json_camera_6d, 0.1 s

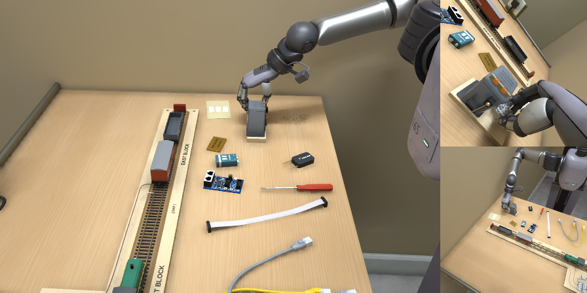R 82 -92 1032, 0 81 59, -100 -3 3, 13, tips 13 25 104, 18 51 106, 4 51 105, -11 48 103. Camera 581, 0 -81 -59
{"arm": {"position": [0.082, -0.092, 1.032], "rotation": [-0.044, 0.592, -0.805, -0.999, -0.028, 0.034], "gripper": 0.013, "thumb": [0.013, 0.025, 0.104], "index": [0.018, 0.051, 0.106], "middle": [0.004, 0.051, 0.105], "ring": [-0.011, 0.048, 0.103]}}

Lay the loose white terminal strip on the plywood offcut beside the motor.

{"arm": {"position": [0.087, -0.085, 1.036], "rotation": [-0.049, 0.591, -0.805, -0.999, -0.029, 0.039], "gripper": 0.000, "thumb": [0.013, 0.037, 0.101], "index": [0.018, 0.044, 0.103], "middle": [0.004, 0.049, 0.104], "ring": [-0.010, 0.045, 0.102]}}
